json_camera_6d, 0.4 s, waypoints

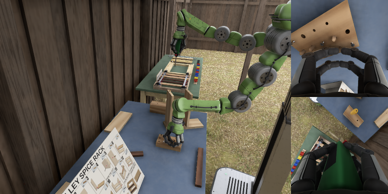R 245 -360 1525, -9 89 44, -91 11 -39, 18, tips 19 -16 145, 18 18 145, -18 18 145, -18 -18 145. L 153 283 1154, -17 94 29, 73 31 -61, 3, tips 19 10 130, 18 -9 130, -18 -5 130, -18 7 130. Base. Camera 790, 3 -90 -43
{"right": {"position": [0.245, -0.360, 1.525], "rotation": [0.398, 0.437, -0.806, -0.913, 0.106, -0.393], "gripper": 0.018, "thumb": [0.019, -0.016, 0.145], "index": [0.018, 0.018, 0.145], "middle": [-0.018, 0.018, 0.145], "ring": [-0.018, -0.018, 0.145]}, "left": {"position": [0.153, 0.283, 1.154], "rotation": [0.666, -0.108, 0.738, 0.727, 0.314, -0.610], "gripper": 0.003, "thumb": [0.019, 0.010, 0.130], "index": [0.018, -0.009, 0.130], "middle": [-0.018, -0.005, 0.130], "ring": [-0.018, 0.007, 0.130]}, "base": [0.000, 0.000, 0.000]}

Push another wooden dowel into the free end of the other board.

{"right": {"position": [0.245, -0.361, 1.524], "rotation": [0.398, 0.437, -0.806, -0.913, 0.106, -0.393], "gripper": 0.003, "thumb": [0.018, 0.013, 0.129], "index": [0.019, -0.024, 0.119], "middle": [-0.017, -0.024, 0.119], "ring": [-0.017, 0.023, 0.120]}, "left": {"position": [0.154, 0.272, 1.149], "rotation": [0.666, -0.108, 0.738, 0.727, 0.314, -0.610], "gripper": 0.000, "thumb": [0.019, 0.006, 0.128], "index": [0.018, -0.003, 0.127], "middle": [-0.018, -0.001, 0.127], "ring": [-0.018, 0.003, 0.127]}, "base": [0.000, 0.000, 0.000]}
